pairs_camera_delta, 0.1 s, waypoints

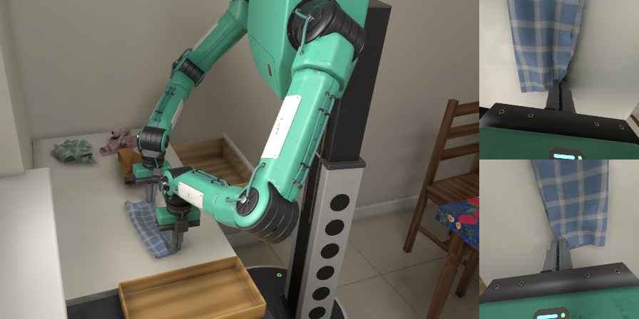R -281 124 1462, -13 88 45, -88 10 -46, 2. L -176 238 1276, -12 88 46, 91 -8 40, 2. Base. Camera 1633, 7 -87 -49

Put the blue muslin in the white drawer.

R: position x=+0 y=+3 z=+3 rotation rx=+0.3 ry=+0.2 rz=-0.2 grip=-2 | L: position x=+0 y=+2 z=+1 rotation rx=+0.0 ry=+0.0 rz=-0.3 grip=-1 | base forward=+0 left=-1 turn_left=+0.0
